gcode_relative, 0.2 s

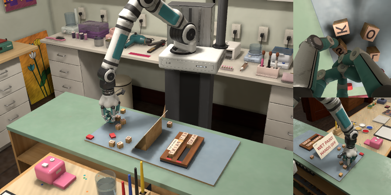R 496 -252 38, 0 0 -100, 96 27 0, 18, tips 0 -25 148, -14 4 118, 7 11 149, -7 11 148, 20 7 91. Base. Camera 1795 496 927, -82 -34 -46, -37 93 -4

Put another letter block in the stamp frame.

G91 G1 X0.8 Y0.7 Z17.4 A0.0 B0.1 C-0.5 S3.2
M100 (thumb) 0.0 -0.9 0.1
